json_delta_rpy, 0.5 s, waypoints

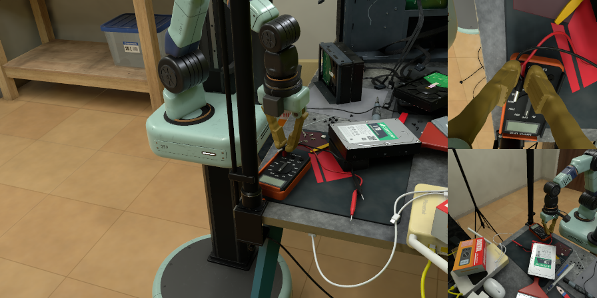R 139 250 52, -7 2 -100, 26 97 0, 6. Camera 908 479 541, -77 -36 -53, -38 92 -8

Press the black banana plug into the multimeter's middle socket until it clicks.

{"arm": {"position": {"x": 0.0, "y": 0.0, "z": -10.0}, "rotation": {"roll": -3.0, "pitch": -9.3, "yaw": 0.3}}}
